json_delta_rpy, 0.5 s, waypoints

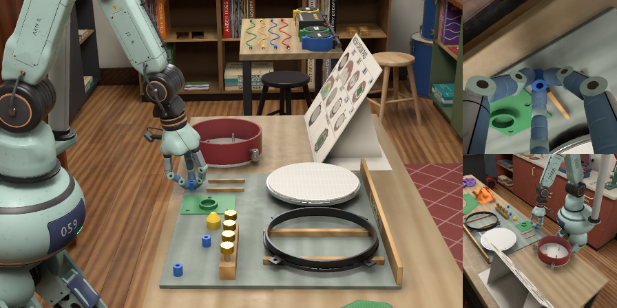R 316 129 886, 14 15 -98, 63 75 21, 12, tips 0 -14 146, 12 6 146, -13 7 147. Base. Camera 938 -1162 1538, -34 86 -38, 93 36 -3

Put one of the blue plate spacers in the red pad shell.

{"arm": {"position": {"x": 3.8, "y": 4.9, "z": 52.0}, "rotation": {"roll": 0.6, "pitch": -0.4, "yaw": 0.7}, "grip": 0.00, "thumb": {"thumb_x": 0.0, "thumb_y": 6.9, "thumb_z": -3.2}, "index": {"index_x": -9.1, "index_y": -4.1, "index_z": -4.9}, "middle": {"middle_x": 10.2, "middle_y": -5.6, "middle_z": -5.5}}}
